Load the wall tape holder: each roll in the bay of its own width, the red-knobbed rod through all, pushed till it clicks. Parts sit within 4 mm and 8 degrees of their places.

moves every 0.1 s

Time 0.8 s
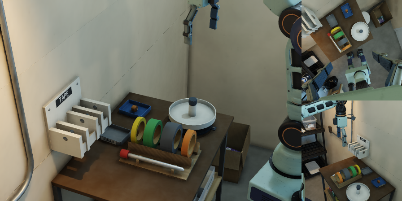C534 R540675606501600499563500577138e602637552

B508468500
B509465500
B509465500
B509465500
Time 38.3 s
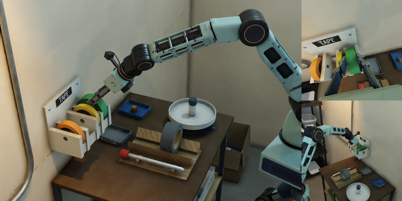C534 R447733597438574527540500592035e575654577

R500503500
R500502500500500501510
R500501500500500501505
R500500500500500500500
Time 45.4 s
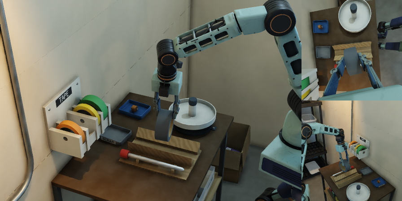C534 R510743591500597524598505478047e593644572

R479483488506483503500
R479484487506483503500
R480483487506483503500
R479483487507483503500
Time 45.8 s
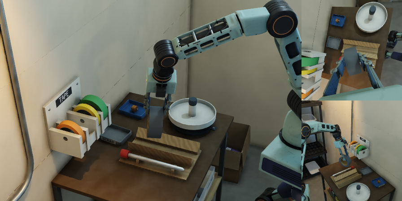C534 R501736586489594532599510505047e593644570

R479483487507483503500
R479484487506483502500
R479483488506483503500
R479483488507483503500
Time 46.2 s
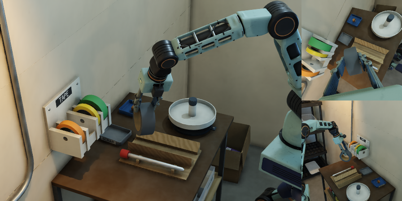C534 R491729580476590537594511532047e592644568

R479483487507483503500
R480483487506483503500
R479483487506482503500
R479482487507482503500
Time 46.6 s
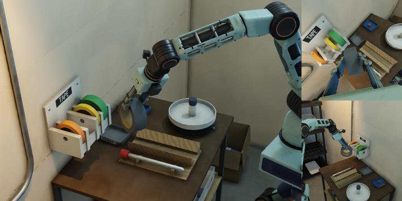C534 R482722575462585538581511557047e593644566

R480484487507483503500
R479483487506483503500
R479483487506484503500
R478483488507483503500
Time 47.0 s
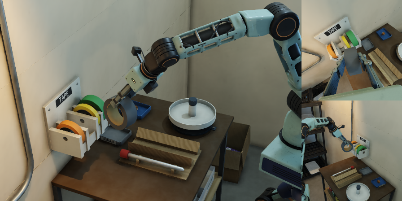C534 R472715569450579535563507577047e592645566

R474484489507483503500
R468486494506484503500
R461493502505488503500
R459499509503492502500
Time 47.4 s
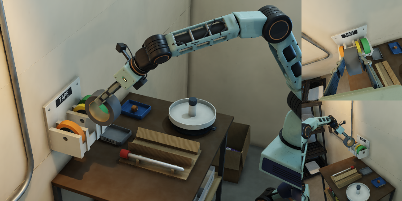C534 R458710567440574529544500590047e586648567

R465503511
R472503512
R481503509
R488502506
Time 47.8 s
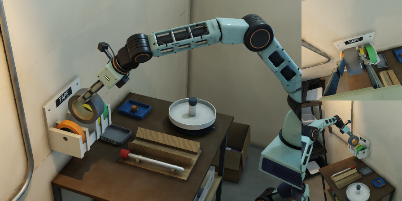C534 R445712571439574527541500591047e575655568

R495500503
R499499501
hold
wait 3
R499499500
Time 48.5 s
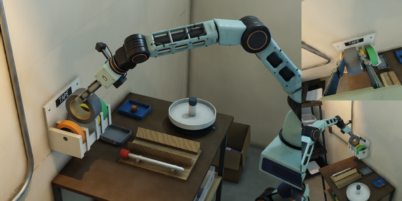C534 R444712572438574527541500591047e574656568

R498501501
R497502501501499500500
R497503501
R497503501
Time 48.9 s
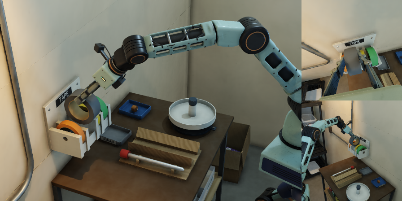C534 R442713572438574527540500592047e573657568

R497503502
R498504502
R499504501
R499504500500500500500
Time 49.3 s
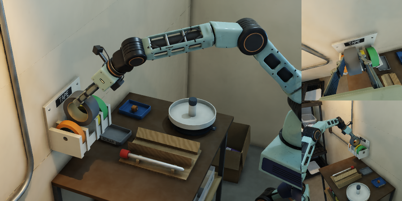C534 R441715573438574528540500592047e571658568

R499503500
R500502500
hold
R500499500
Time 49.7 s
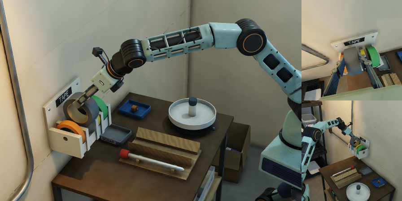C534 R441716573438574527540500592047e571658568

hold
hold
R499504501
R498511501
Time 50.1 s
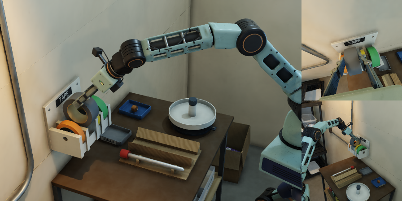C534 R441717573438574527540500592047e571659568

R496518502
R495520502
R494520502
R495518502
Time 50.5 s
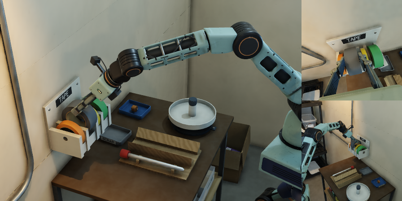C534 R438726574438574527540500592047e568661568

R496516502
R497512502
R499507501
R500505501
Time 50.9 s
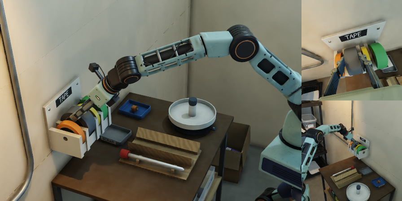C534 R437732575438574527540500592047e566663568

R500503500
R500502500500500500510
R500500500500500500505
R500500500
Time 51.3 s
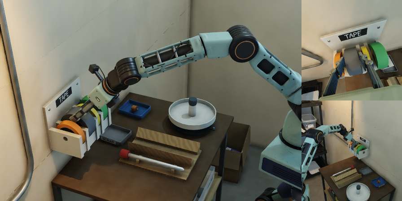C534 R437733575438574527540500592052e566663568

hold
hold
hold
R505493498
R512484495
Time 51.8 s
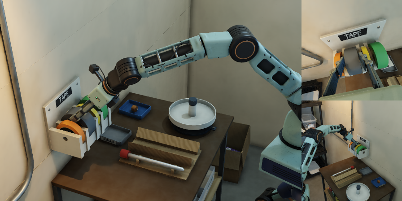C534 R437732575438574527540500592052e566663568

R520473491501499499500
R524471490502497498500
R521481493504492496500
R517495498506487493500
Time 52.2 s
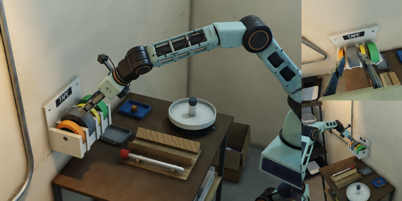C534 R447721571438574526534495594052e575655568

R511506501507485492500
R510507501507485492500
R510507501507485492500
R510508501508485492500
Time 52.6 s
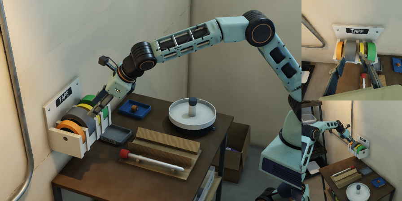C534 R451724571442579520510482598052e577653573

R510508502508485493500
R509507501507486493500
R509507501507486492500
R509508502508485492500
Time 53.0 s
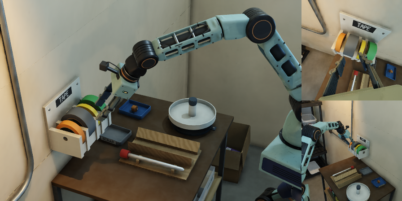C534 R456727572447583517485471595052e578652576

R510507502507485493500
R510507501507486493500
R510507501508486492500
R510508501508485492500
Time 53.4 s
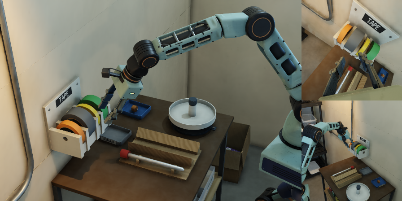C534 R460730572453587516461463584052e578652579

R510508502507485492500
R510508502507485492500
R509508501507485492500
R510507501508486493500
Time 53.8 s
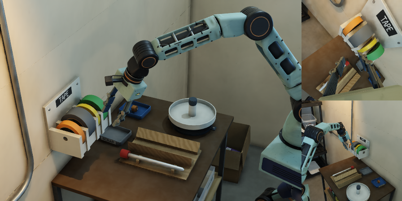C534 R465734573460590515438461568052e577653581

R510507501508485493500
R510507502507485493500
R509508503506485493500
R510509501506485493500
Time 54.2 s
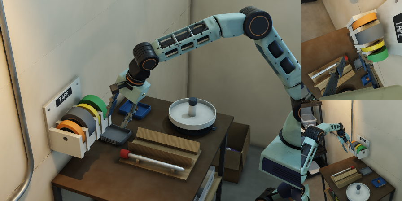C534 R469737574465592516421462547052e577653582

R510510501505484494500
R510510501504483494497
R510510502503483494500
R509510501503483495495
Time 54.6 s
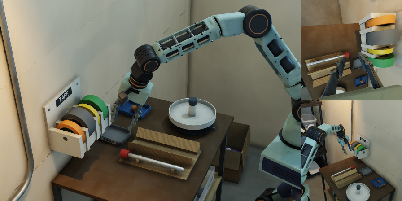C534 R473741574470594514408467523049e577653585

R510511501502482495500
R510511501501483495500
R510511502501483495500
R509511501501483495497
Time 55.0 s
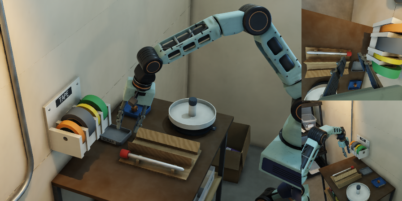C534 R478746575474596509404474496047e578653590

R509511501501483495500
R510512502502482495500
R510512502501482496500
R510511501501483496496
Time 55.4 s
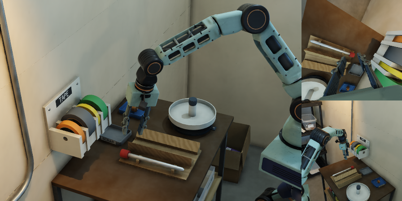C534 R482751575479598504407481469044e578654594

R510511502501483495500
R510511501501482495500
R510512501501482495500
R509511501502483495496
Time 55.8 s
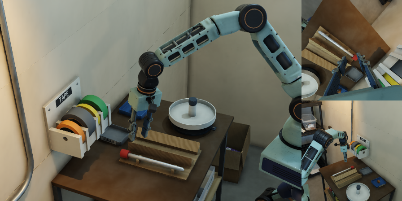C534 R487756576485599501418488445040e577656598

R509511501502483495500
R510511502501482495500
R510511502501483495500
R510512501501483495497
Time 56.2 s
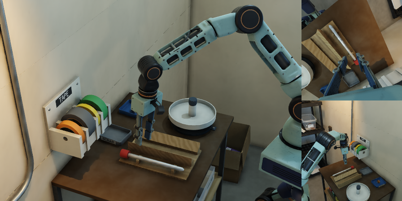C534 R491761577492600500435495425036e575659601

R509511501501484496500
R509510501501485496500e496507509
R507507501501488497500
R505506501501490497500
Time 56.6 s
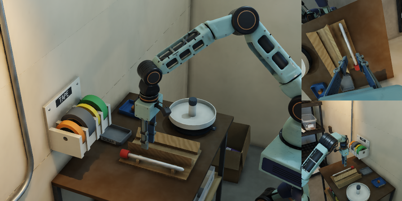C534 R495765577498600500453499412033e573662605

R504504501501493498500
R502503500500496499500
R501501500
R500500500500499500500
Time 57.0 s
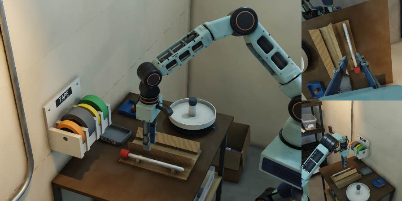C534 R496766577500600500460500408033e572663605

R500500500
hold
R501502500
R504509498
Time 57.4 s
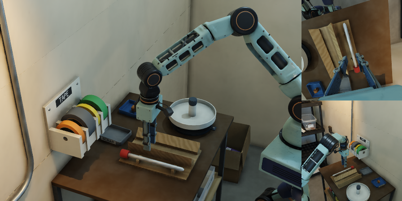C534 R496767577500600500460500408033e572663605

R507518496
R509528495
R510533495
R508533496
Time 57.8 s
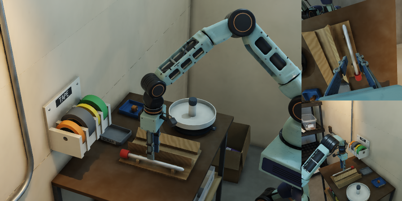C534 R500778575500600500460500408033e570665606

R504528497
R501521499
R500514500
R500507500
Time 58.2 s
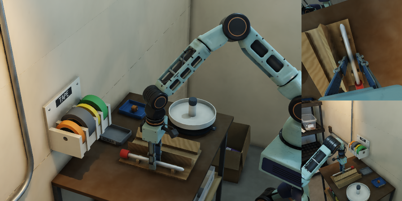C534 R501787575500600500460500408033e567668606

hold
hold
R500499500500500500466
hold
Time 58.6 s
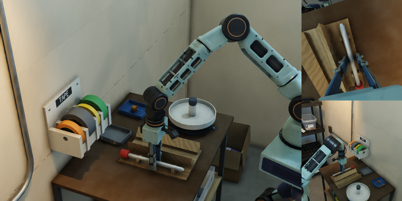C534 R501788574500600500460500408028e567668606

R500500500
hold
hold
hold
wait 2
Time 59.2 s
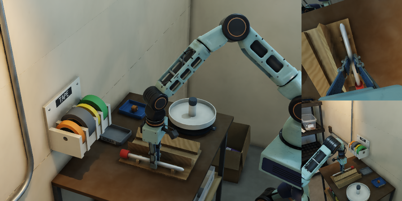C534 R501788575500600500460500408014e567668606

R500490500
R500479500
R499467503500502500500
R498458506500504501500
